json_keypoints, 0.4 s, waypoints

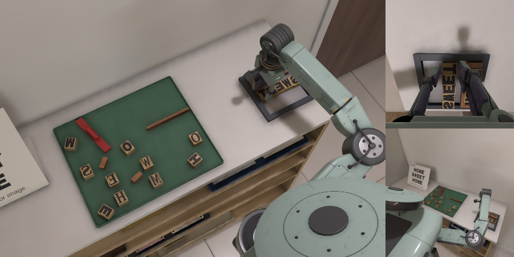R 597 -354 54, 0 0 -100, 99 -16 0, 41. Base. Camera 147 267 1226, 36 -27 -89, -61 -79 -1
{"arm": {"points": [597.1, -354.5, 173.6, 566.6, -349.2, 53.8, 626.8, -358.8, 53.5]}, "base": [0.0, 0.0, 0.000]}

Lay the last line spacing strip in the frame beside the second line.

{"arm": {"points": [653.7, -213.9, 193.9, 623.1, -208.6, 74.1, 683.4, -218.2, 73.8]}, "base": [-0.2, -0.1, 0.000]}
